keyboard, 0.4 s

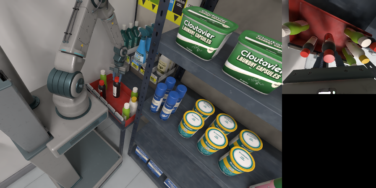R -67 755 783, -6 98 -19, 95 0 -30, 35. Base. Camera 1000, 11 75 66, 99 -14 0

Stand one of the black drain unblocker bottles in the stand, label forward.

> d6 r107 s1 q4 x35
